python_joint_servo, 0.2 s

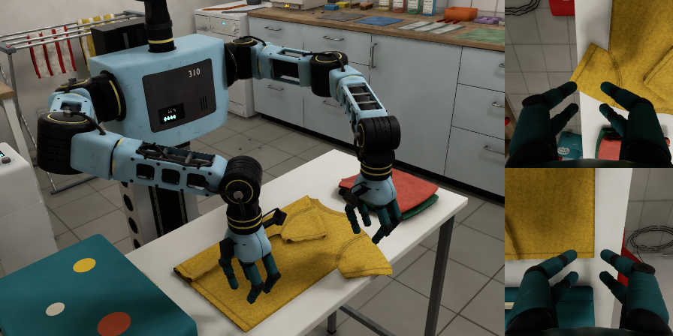R joints 98 31 -109 77 100 -77 44, 554 -168 94, 0 0 -100, 100 0 0, 31, tips 19 -24 131, 19 24 131, -19 24 131, -19 -24 131. L joints 90 16 -98 52 -85 84 -143, 605 126 94, 0 0 -100, -100 0 0, 32, tips 19 24 131, 19 -24 131, -19 -24 131, -19 24 131. Torso joints 662. Base. Camera 1086 -567 688, -69 55 -47, 65 76 -6
right.servo_j([1.719, 0.542, -1.905, 1.352, 1.753, -1.351, 0.767])
right.gripper.move(0.031)
right.move_thumb(0.019, -0.024, 0.131)
right.move_index(0.019, 0.024, 0.131)
right.move_middle(-0.019, 0.024, 0.131)
right.move_ring(-0.019, -0.024, 0.131)
left.servo_j([1.571, 0.274, -1.705, 0.914, -1.490, 1.464, -2.502])
left.gripper.move(0.032)
left.move_thumb(0.019, 0.024, 0.131)
left.move_index(0.019, -0.024, 0.131)
left.move_middle(-0.019, -0.024, 0.131)
left.move_ring(-0.019, 0.024, 0.131)
torso.move(0.662)
base.move(0.000, 0.000, 0.000)

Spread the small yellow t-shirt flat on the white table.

right.servo_j([1.682, 0.550, -1.919, 1.378, 1.723, -1.308, 0.790])
right.gripper.move(0.032)
left.servo_j([1.536, 0.293, -1.719, 0.953, -1.507, 1.421, -2.480])
left.gripper.move(0.031)
